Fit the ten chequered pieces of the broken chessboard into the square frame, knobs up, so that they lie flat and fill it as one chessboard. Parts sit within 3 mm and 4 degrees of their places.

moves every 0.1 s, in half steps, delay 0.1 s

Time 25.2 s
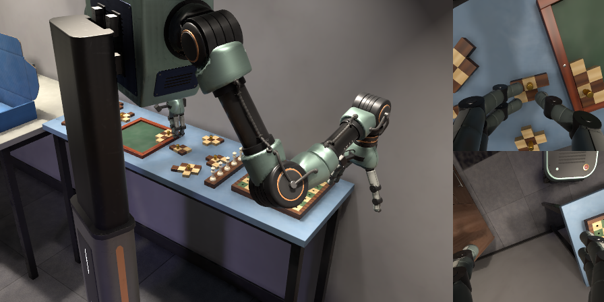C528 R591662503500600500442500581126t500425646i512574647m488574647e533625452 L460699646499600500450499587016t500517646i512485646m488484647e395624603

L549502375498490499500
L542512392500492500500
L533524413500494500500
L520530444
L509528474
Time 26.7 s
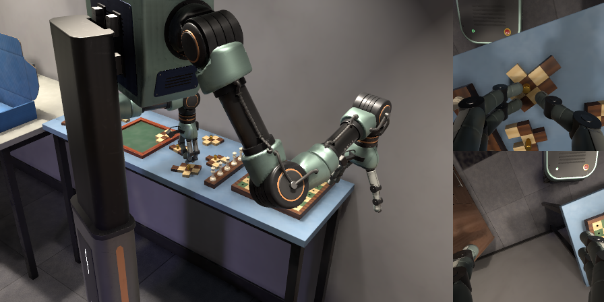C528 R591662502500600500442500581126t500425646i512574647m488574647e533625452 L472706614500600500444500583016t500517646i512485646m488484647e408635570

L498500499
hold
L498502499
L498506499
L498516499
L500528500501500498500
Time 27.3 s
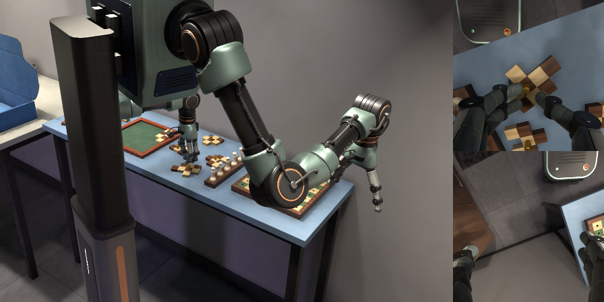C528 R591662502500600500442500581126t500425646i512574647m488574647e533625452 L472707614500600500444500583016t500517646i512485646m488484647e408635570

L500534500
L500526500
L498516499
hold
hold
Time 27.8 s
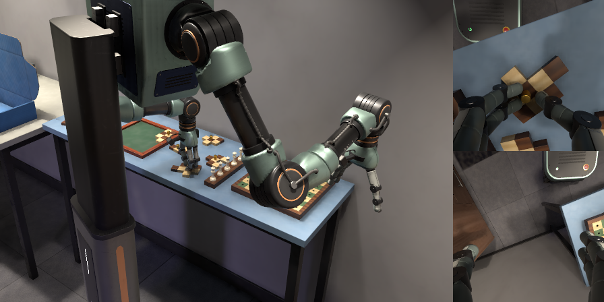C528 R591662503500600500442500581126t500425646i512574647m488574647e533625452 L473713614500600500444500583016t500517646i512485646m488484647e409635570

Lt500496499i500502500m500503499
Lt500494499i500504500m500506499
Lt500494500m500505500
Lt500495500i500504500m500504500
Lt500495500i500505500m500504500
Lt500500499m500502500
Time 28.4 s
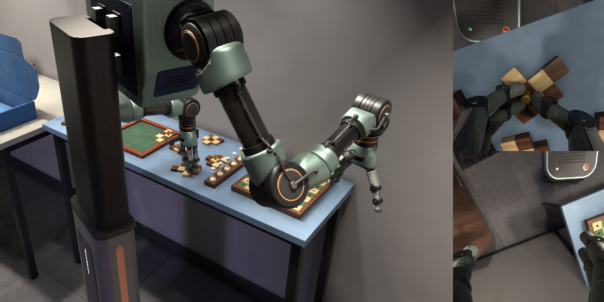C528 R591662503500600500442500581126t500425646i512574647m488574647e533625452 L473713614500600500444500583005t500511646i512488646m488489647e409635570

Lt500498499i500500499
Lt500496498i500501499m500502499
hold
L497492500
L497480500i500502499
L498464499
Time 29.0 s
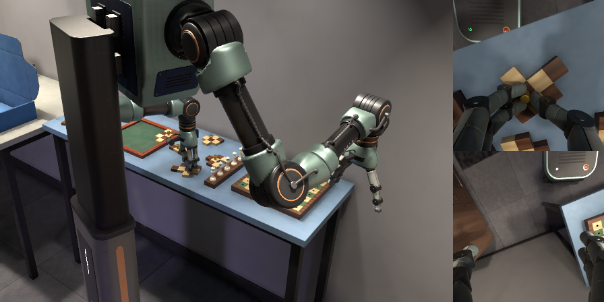C528 R591662503500600500442500581126t500425646i512574647m488574647e533625452 L473713614500600500444500583003t500510645i512489646m488491647e409635570

L498450499
L499450502
L497464500
L497482500
L498492499
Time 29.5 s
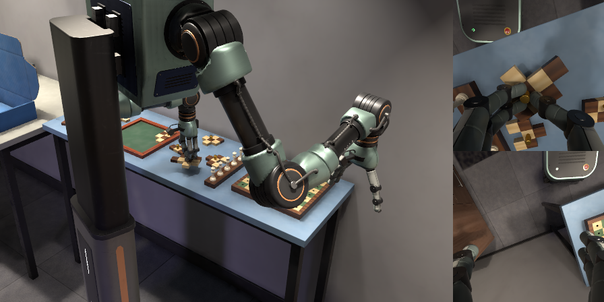C528 R591662502500600500442500581126t500425646i512574647m488574647e533625452 L473703614500600500444500583002t500509645i512489646m488491647e407635570

hold
hold
L495492503
L488484508
L472478524500504500500
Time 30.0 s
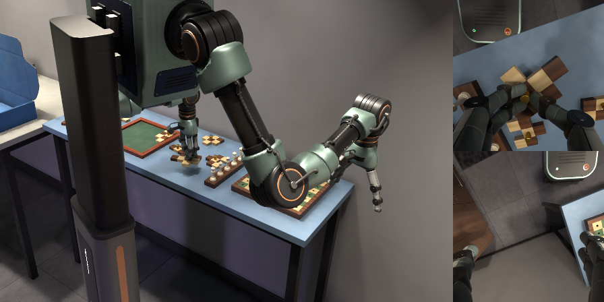C528 R591662503500600500442500581126t500425646i512574647m488574647e533625452 L473702614500600500444500583002t500509645i512489646m488491647e407635570

L454480543500508500500
L435486563501514498500
L418494580501520498500
L410498587501524498500
L406498591503526500500
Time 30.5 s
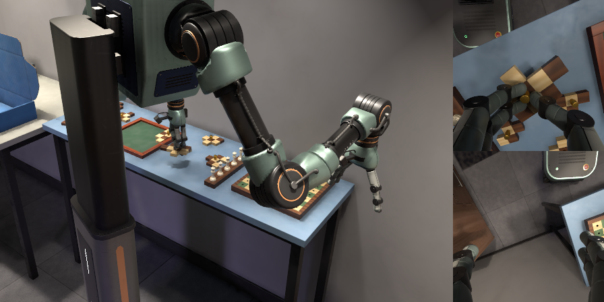C528 R591662502500600500442500581126t500425646i512574647m488574647e533625452 L460698627501600501452499588002t500509645i512489646m488491647e391627588

L405498593503526500500
L405498593501524498500
L408504590503522497500
L414512582504518498500
L435528560503510500500
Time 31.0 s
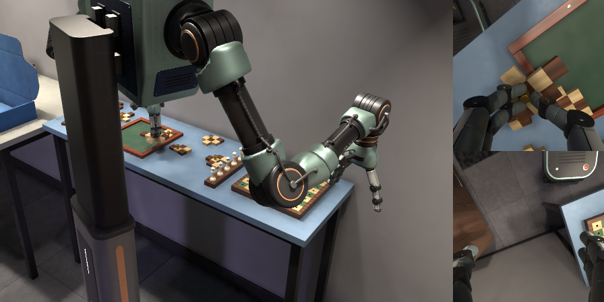C528 R591662503500600500442500581126t500425646i512574647m488574647e533625452 L436698651502600502472498596002t500509645i512489646m488491647e375601615

L459540536500504500500
L482540516
L495528503
L500514497
hold
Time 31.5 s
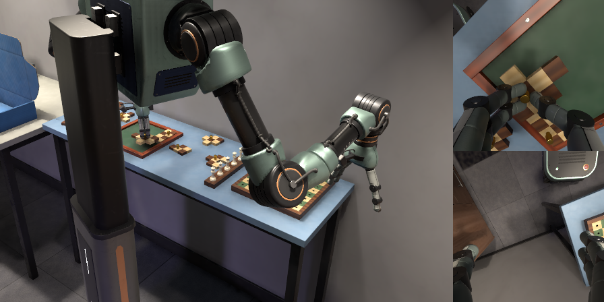C528 R591662503500600500442500581126t500425646i512574647m488574647e533625452 L426707660503600503477498597002t500509645i512489646m488491647e377604614

hold
hold
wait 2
L500496497t500498500m500503499
hold
hold
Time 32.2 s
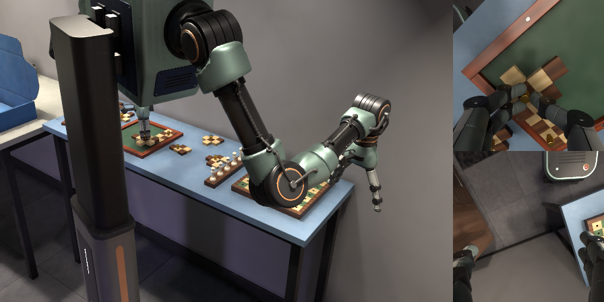C528 R591662503500600500442500581126t500425646i512574647m488574647e533625452 L426708660502600503477498597002t500509645i512489646m488491647e377604614

hold
L497498497503500500500
L498500496508500499500
L501502496511500499500
L501504496508500499500
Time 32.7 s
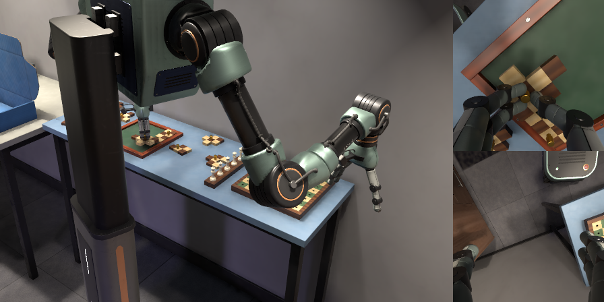C528 R591662503500600500442500581126t500425646i512574647m488574647e533625452 L426708660502600505477495597002t500510646i512490646m488491646e376604613

L500504497
L498504499
L500504500
L500506500
L501508498t500496498i500503499
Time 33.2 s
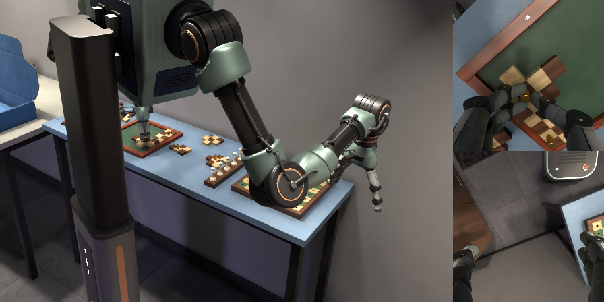C528 R591662503500600500442500581126t500425646i512574647m488574647e533625452 L426709660503600509477492597002t500510646i512490646m488491646e376605611

L501508498
L503508497
L503504497
hold
hold
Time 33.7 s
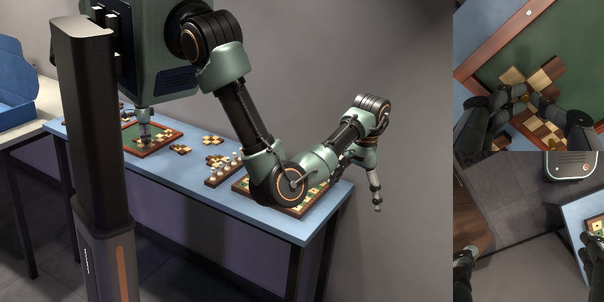C528 R591662503500600500442500581126t500425646i512574647m488574647e533625452 L427712660503600509477492597002t500509645i512490646m488492646e378608610

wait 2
Lt500498500i500502500m500501500
Lt500499500i500501500m500501500
Lt500501500i500499500m500499500
Lt500503500i500497500m500497500
Lt500504500i500496500m500495500
L498500499t500506500i500495500m500494500
Li500495500
Li500499500
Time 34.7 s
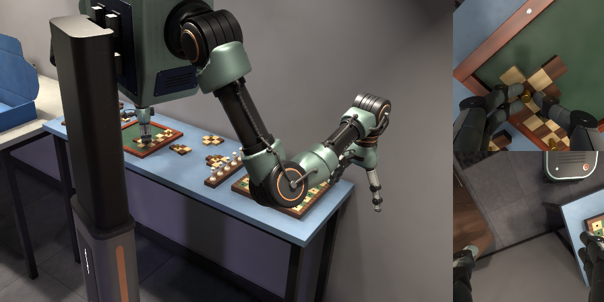C528 R591662503500600500442500581126t500425646i512574647m488574647e533625452 L427712660503600509477492597013t500515646i512485646m488486646e378608610

hold
hold
L498494499
L498484499
L501470498
L508450496
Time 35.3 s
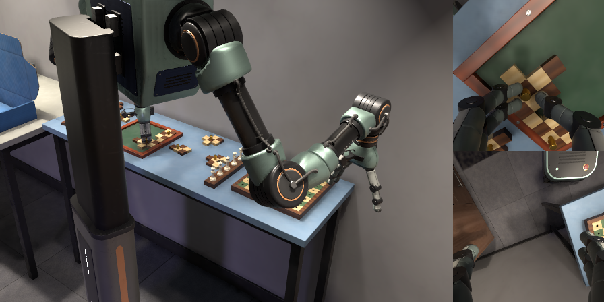C528 R591662503500600500442500581126t500425646i512574647m488574647e533625452 L427710660503600509477492597015t500517646i512484646m488485647e377607610

L527442486
L564450473497500500500
L596470460496498499500
L616484454494498501500
L622492450496498502500
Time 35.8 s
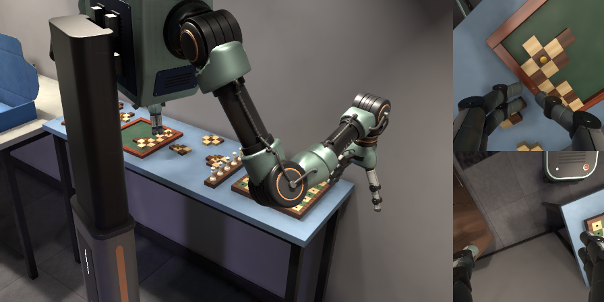C528 R591662503500600500442500581126t500425646i512574647m488574647e533625452 L442699654503600507476494597016t500517646i512485646m488485646e377606613

L622496453496498502500
L623498451496496502500
L619498453496496502500
L618500452496498502500
L614502454494498501500
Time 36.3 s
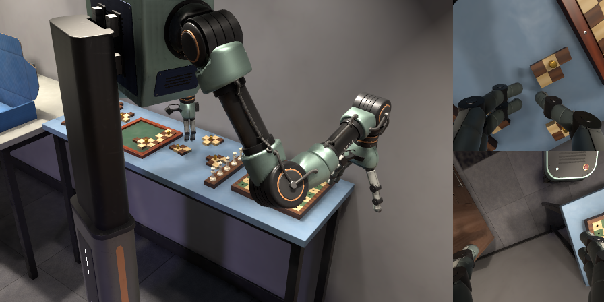C528 R591662503500600500442500581126t500425646i512574647m488574647e533625452 L474699642501600503474497596016t500517646i512485646m488485646e405631597

L605508457
L585518466497498500500
L557526475
L529528487
L508522496
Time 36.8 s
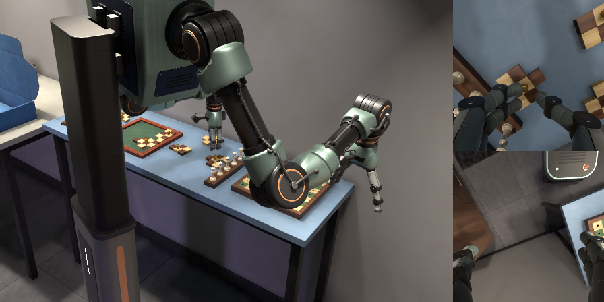C528 R591662502500600500442500581126t500425646i512574647m488574647e533625452 L496703633500600500472500596016t500517646i512485646m488485647e431637587

hold
L498502499
hold
hold
L498504499
L500512500
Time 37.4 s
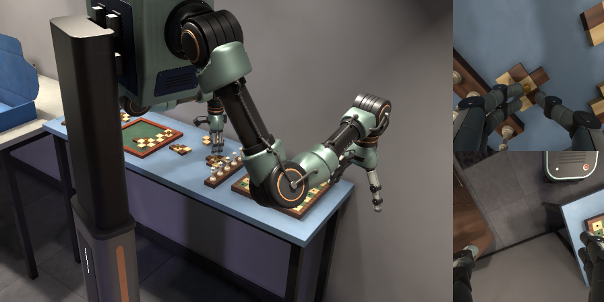C528 R591662502500600500442500581126t500425646i512574647m488574647e533625452 L497706633500600500472500596016t500517646i512485646m488485647e433637586

L500524500
L499532502
L497530500
L500518500
L498508499
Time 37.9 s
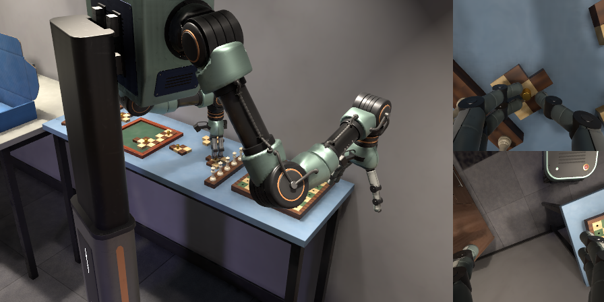C528 R591662503500600500442500581126t500425646i512574647m488574647e533625452 L497712633500600500472500596016t500517646i512485646m488485647e434636586

hold
hold
Lt500494499i500504500m500504500
Li500505500m500505500
Lt500494500m500505500
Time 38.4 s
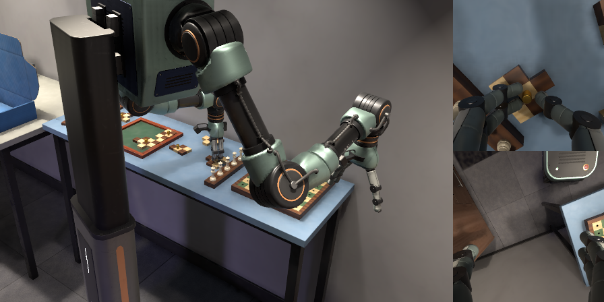C528 R591662503500600500442500581126t500425646i512574647m488574647e533625452 L497713633500600500472500596014t500516646i512485646m488485647e435636586

Lt500495500i500505500m500505500
Lt500495500i500505500m500505500
Lt500501500i500505500m500500499
Li500506500m500499500
Lt500495498i500503499m500503499
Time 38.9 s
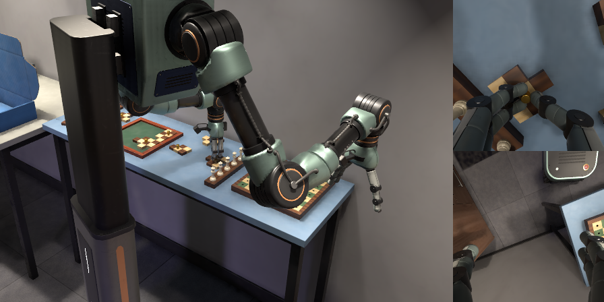C528 R591662503500600500442500581126t500425646i512574647m488574647e533625452 L497713633500600500472500596003t500511646i512491647m488490647e434636586

Lm500504499
L500490500i500500499m500505499
L500478500i500501499m500504499
L497460500
L497448500
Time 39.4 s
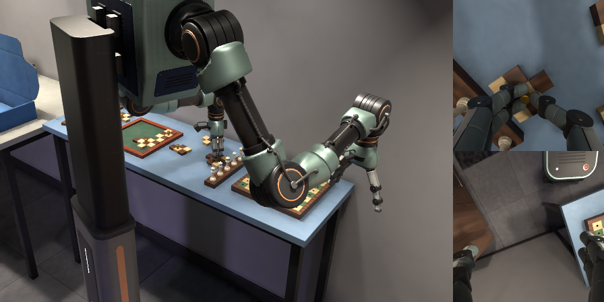C528 R591662503500600500442500581126t500425646i512574647m488574647e533625452 L497711633500600500472500596001t500509646i512492647m488490647e434636586

L498452499
L498466499
L497482500
hold
hold
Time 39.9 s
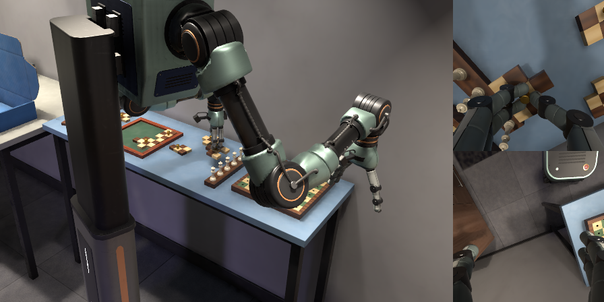C528 R591662502500600500442500581126t500425646i512574647m488574647e533625452 L497702633500600500472500596001t500509646i512492647m488490647e432637586

hold
L498498499
L497494500
L492486504
L479480516500490500500
L459478531500472500500
L444484542498448499500
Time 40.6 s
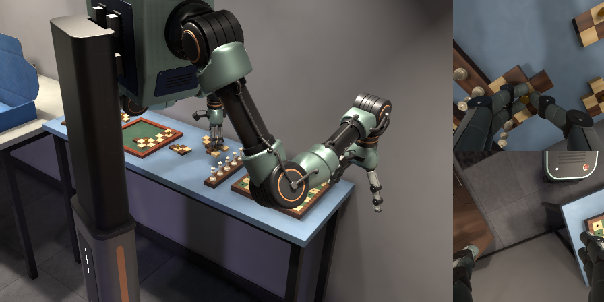C528 R591662502500600500442500581126t500425646i512574647m488574647e533625452 L495700635500600500470500595001t500509646i512492647m488490647e431636588

L438490550498424499500
L434496552500410497500
L438498550500406497500
L435498550500402497500
L435498550501402498500
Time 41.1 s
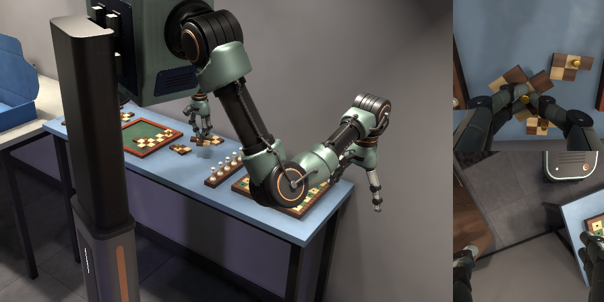C528 R591662503500600500442500581126t500425646i512574647m488574647e533625452 L480698647502600500418501558001t500509646i512492647m488490647e415632599

L435498550501404498500
L439498548501406498500
L436498549501402498500
L436498549501404498500
L436498549503404500500
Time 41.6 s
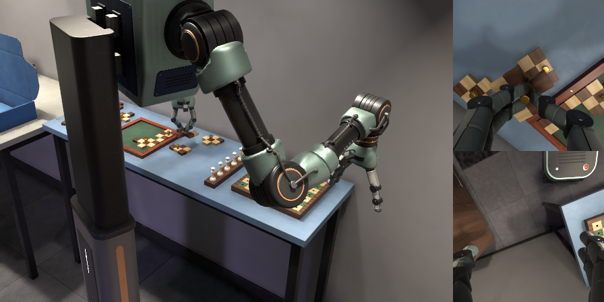C528 R591662503500600500442500581126t500425646i512574647m488574647e533625452 L464698660501600503403502475001t500509646i512492647m488490647e402624610

L435498550503402500500
L436498549503404500500
L436498549503404500500
L439498548503404500500
L439498548503404500500
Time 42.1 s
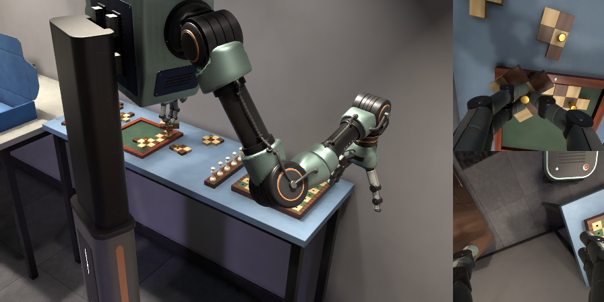C528 R591662503500600500442500581126t500425646i512574647m488574647e533625452 L446698674498600505463504407001t500509646i512492647m488490647e393614619

L434500552502408501500
L426504558502416501500
L431518555502440501500
L444538542502468501500
L468544523
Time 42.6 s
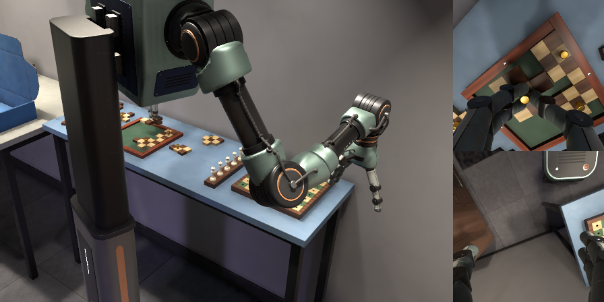C528 R591662503500600500442500581126t500425646i512574647m488574647e533625452 L430700687494600503529504404001t500509646i512492647m488490647e394610624

L486538507
L497522500
L501508496
hold
L500498497
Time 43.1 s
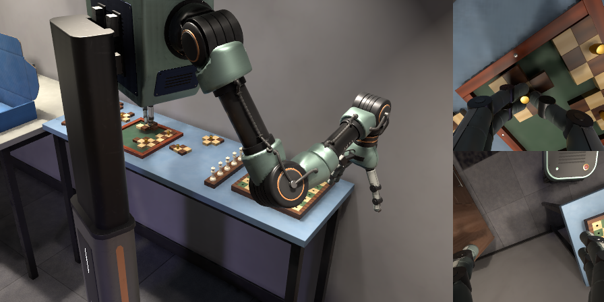C528 R591662503500600500442500581126t500425646i512574647m488574647e533625452 L426708690494600503532505405001t500509646i512492647m488490647e400613624

hold
hold
L501498498501502498500
L503498500
L501502498
L500504497
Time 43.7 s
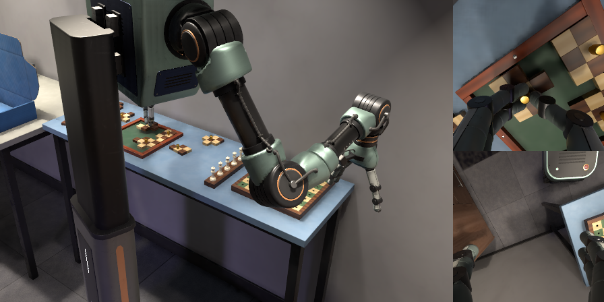C528 R591662503500600500442500581126t500425646i512574647m488574647e533625452 L426708691495600504531505405001t500509646i512492647m488490647e400614624

L500504497
L498504499
L498506499
L498508499
L500508500
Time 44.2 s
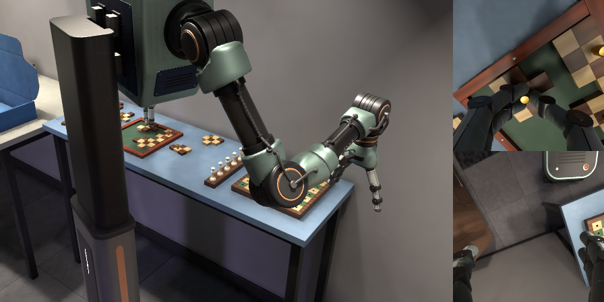C528 R591662503500600500442500581126t500425646i512574647m488574647e533625452 L427710691495600503531505405001t500509646i512492647m488490647e402614623

L500506500
L502502501
hold
hold
hold
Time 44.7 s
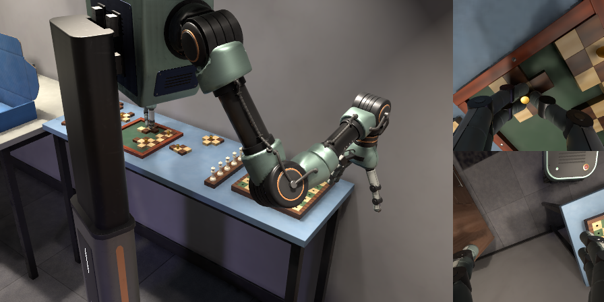C528 R591662503500600500442500581126t500425646i512574647m488574647e533625452 L427712691494600504531505405001t500509646i512492647m488490647e404615624

Lt500498499i500500499m500502499
Lt500503499i500496500m500498499
Lt500506500i500493500m500495499
Lt500507500i500493501m500495500
Li500495500m500495500
Lt500502500m500498500
hold
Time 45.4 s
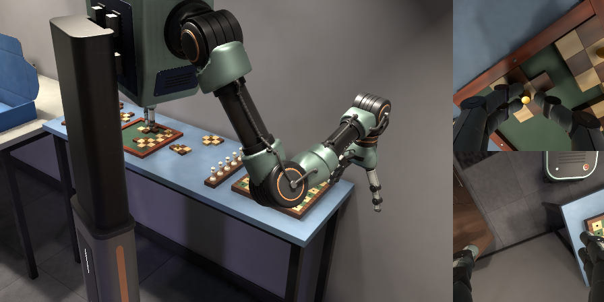C528 R591662503500600500442500581126t500425646i512574647m488574647e533625452 L427712691495600504531505405014t500516646i512485647m488485647e404615624

hold
L498490499
L500476497
L507456495
L520438491501504498500
L556442479500520497500
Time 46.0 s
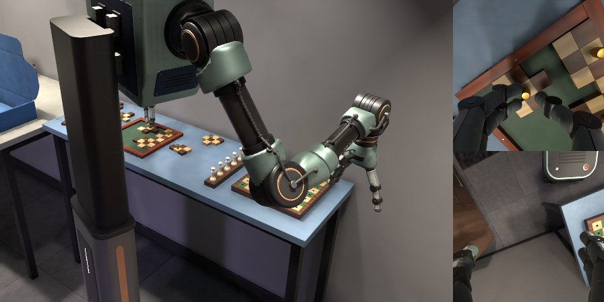C528 R591662503500600500442500581126t500425646i512574647m488574647e533625452 L427708691494600504531505405015t500517646i512484646m488484647e401614624

L595460467498538499500
L621482460497548497500
L630492459497552497500
L635496459497556497500
L634498458496558499500
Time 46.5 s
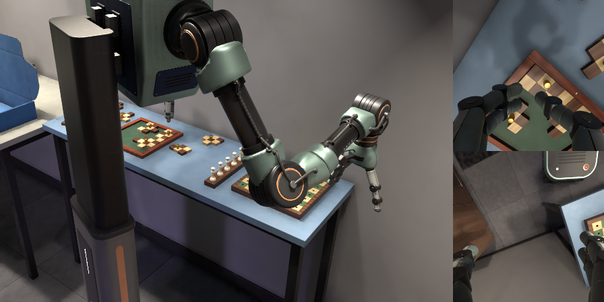C528 R591662503500600500442500581126t500425646i512574647m488574647e533625452 L451699683498600504500504400015t500517646i512484646m488484647e405618621

L628500458496556499500
L621502460496552499500
L607510464497544497500
L583522472498532499500
L552530481500518500500
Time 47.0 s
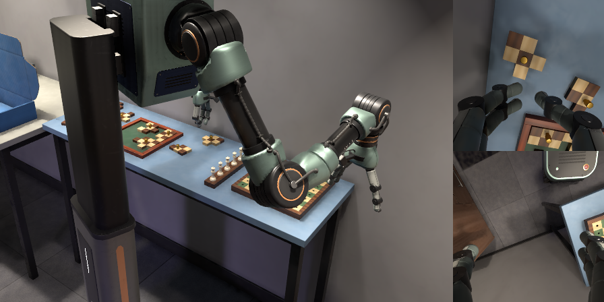C528 R591662503500600500442500581126t500425646i512574647m488574647e533625452 L483700674500600501455501411015t500517646i512484646m488484647e430626616

L523528491
L505516497
L498504499
hold
hold
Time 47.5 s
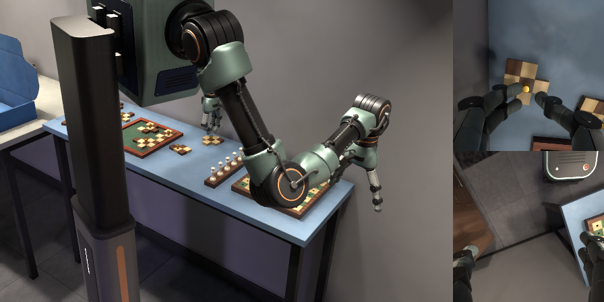C528 R591662503500600500442500581126t500425646i512574647m488574647e533625452 L491706671500600501448500415015t500517646i512484646m488484647e439626614

L500504500
L500514500
L500524500
L498532499
L500528500
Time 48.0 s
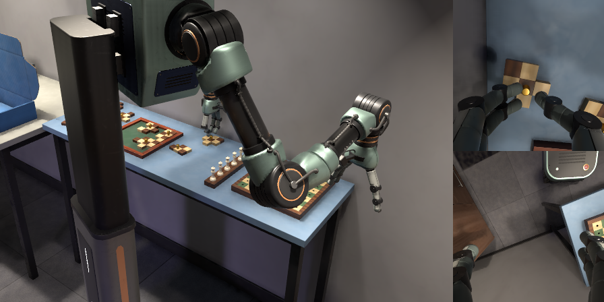C528 R591662503500600500442500581126t500425646i512574647m488574647e533625452 L491709672500600501448500415015t500517646i512484646m488484647e441625614

L498518499
L498508499
hold
hold
Lt500496500i500504500m500504500
Lt500495500i500505500m500505500
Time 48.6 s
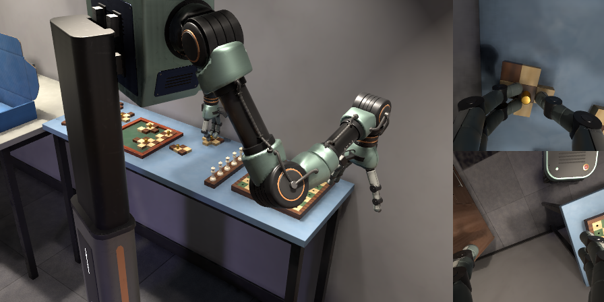C528 R591662503500600500442500581126t500425646i512574647m488574647e533625452 L491713672500600501448501415015t500517646i512484646m488484647e443624615

Lt500495500m500505500
Lt500495500i500505500m500505500
Lt500495500i500505500m500505500
Lt500499500i500505500m500501500
Lt500497499i500501499m500502499
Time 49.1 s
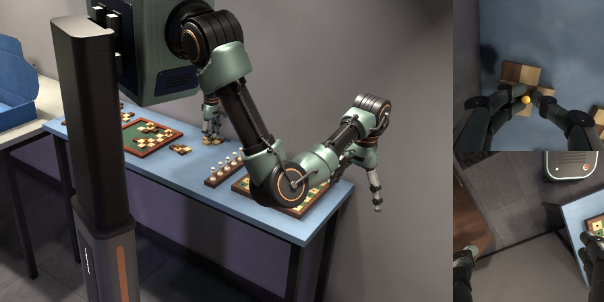C528 R591662503500600500442500581126t500425646i512574647m488574647e533625452 L491713672500600501448501415004t500511646i512490647m488490647e443624615

Lt500496498i500501499m500503499
Lt500494498i500502499m500504499
L497492500t500495498
L497484500i500503499
L498470499
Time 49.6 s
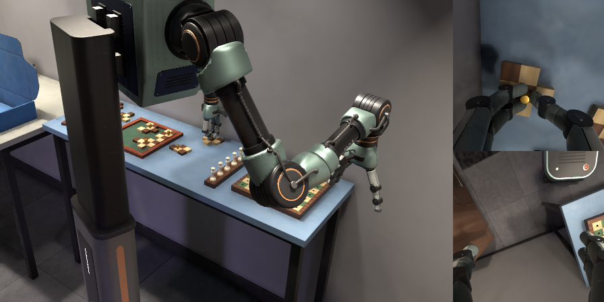C528 R591662503500600500442500581126t500425646i512574647m488574647e533625452 L491713672500600501448501415002t500509646i512491647m488491647e443625615

L498458499
L497452497
L497454497
L498466499
L500476500
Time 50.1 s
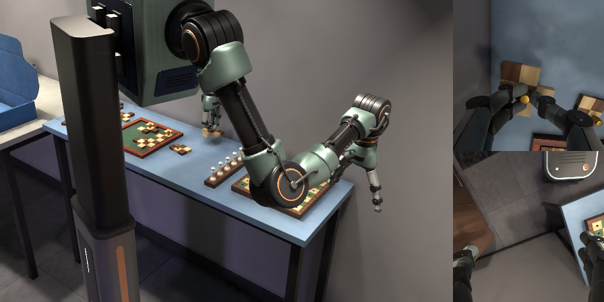C528 R591662503500600500442500581126t500425646i512574647m488574647e533625452 L491703671500600501448501415001t500509646i512491647m488491647e438626614

hold
hold
hold
L488496498498500499500
L480496499
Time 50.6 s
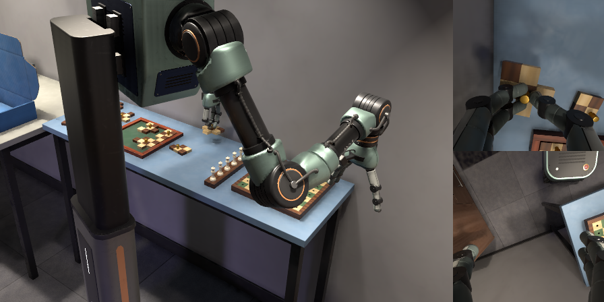C528 R591662503500600500442500581126t500425646i512574647m488574647e533625452 L491701672500600501448500415001t500509646i512491647m488491647e437626614

L474498500
L477498499
L484498500
L493498499
hold
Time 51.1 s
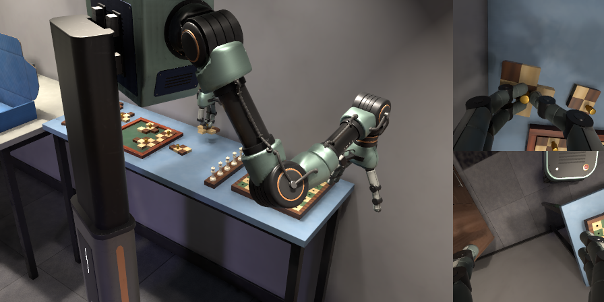C528 R591662503500600500442500581126t500425646i512574647m488574647e533625452 L486701672500600500448500415001t500509646i512491647m488491647e433626615

hold
B499503501
B494512503
B488525506
B481539510
B476548512
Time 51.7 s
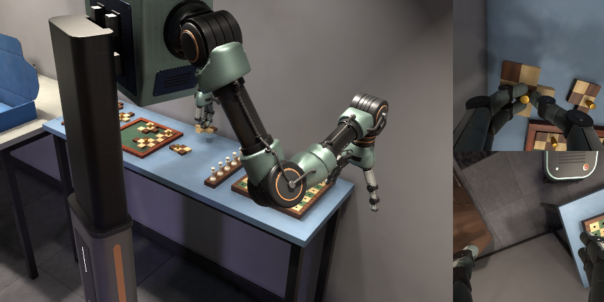C528 R588663505499600500441499581126t500425646i512574647m488574647e529625455 L482700674500600500449500414001t500509646i512491647m488491647e427626617

B473555514
B472557515
B473555515
B475550513
B479541511
